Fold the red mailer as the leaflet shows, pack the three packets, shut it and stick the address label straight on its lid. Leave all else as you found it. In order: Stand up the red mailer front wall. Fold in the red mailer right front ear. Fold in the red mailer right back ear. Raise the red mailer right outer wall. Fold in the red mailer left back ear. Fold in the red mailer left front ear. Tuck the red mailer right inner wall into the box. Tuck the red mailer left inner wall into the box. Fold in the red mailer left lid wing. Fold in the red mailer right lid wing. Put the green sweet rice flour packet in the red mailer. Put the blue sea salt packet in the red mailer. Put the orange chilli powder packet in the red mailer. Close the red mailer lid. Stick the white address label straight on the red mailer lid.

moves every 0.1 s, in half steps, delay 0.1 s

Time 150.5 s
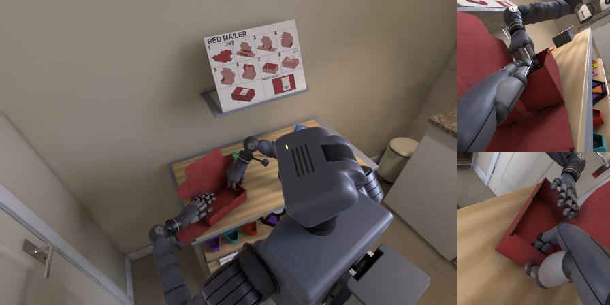C545 R494728421498600502425500434004t516539622i523558623m506558623r490544555l478542551e586694422 L458736387550580533449558437029t553395574i526357597m504347602r483355597l460378586e452721289

Rm500494498 Lt500500501
hold
Lt499500500
Rt502519493 Lt498500500
Rt501518493m499495498 Lt498500500
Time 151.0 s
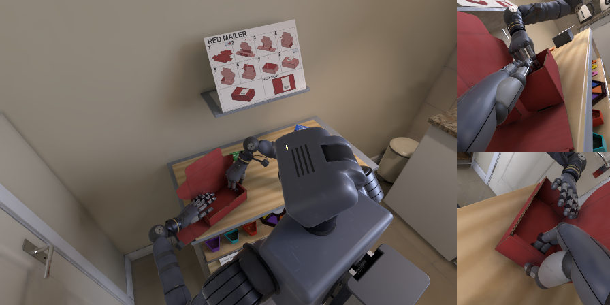C545 R494728421498600502425500434004t516538622i522558623m507558623r490544555l478542551e586694422 L458736387550580533449558437029t552395575i526357597m504347602r483355597l460377585e452721289

R501524501t501509497i500498499m500498499 L498490504
R501508501t500500499i500501500m500501500 L497468503t501500500
R501496501496502496500t500499500i500502500m500502500 L483452493501502501500t503500500
R503490503499502496500t500498500i500503500m500503500 L469450477504502502500t504501500
R503474500502502496500t500497500i500503500m500503500 L449452457507504502500t503501500
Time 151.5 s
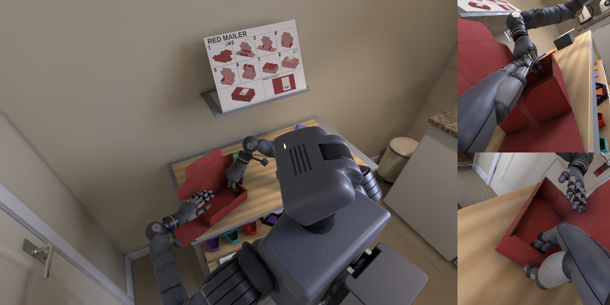C545 R494727422500600501425501434008t516536623i522560623m506560623r490544555l478542551e586694422 L456729386549580533448558438029t553395575i526357597m504347602r483355597l460377585e450720288

R501456499506500492500t500489501i500510501m500509501r500498502l500499502 L430458439508504503500
R500458500506500492500t500480502i501519502m500518502r500499503l500499503 L418460431510504505500
R500480500t499478502i501520502m500520502r500498506l501498506 L415464431508506506500t501500500
Rt499484501i501512501r500499504 L415464431508506506500
Ri500505500r500497504l500500503 L416462433510506505500
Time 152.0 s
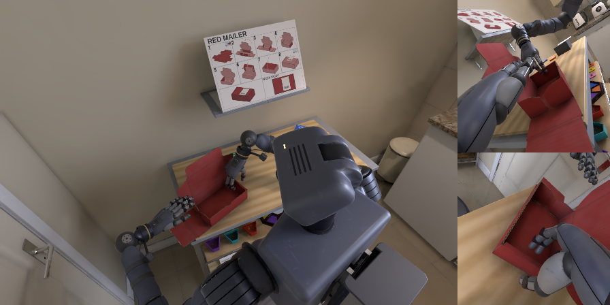C545 R495720422505600505425507435051t515515625i523581626m507580625r490541560l478540556e583690424 L436718370548579538443561445030t556396575i526357597m504347602r483355597l460377585e441714280

Rm500502500r500498503l500500502 L438472448507504505500
Ri500501500r500499503 L470486476t501500500
hold
Rr500501502l501500501 Lt499500500
Lt497499500
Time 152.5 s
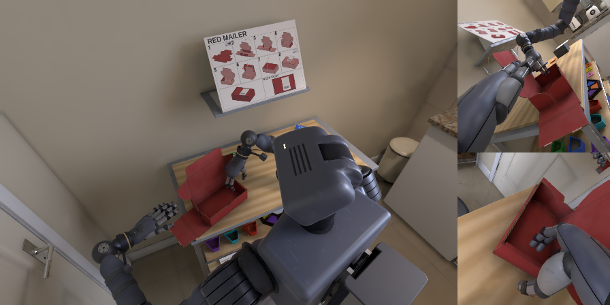C545 R495720422505600505425507435059t515510625i523584625m507584625r490540565l478539558e584690424 L425713362546579540440561448030t557397574i526357597m504347602r483355597l460377585e436709276

hold
Lt499499500
L501502499
R500500500
hold
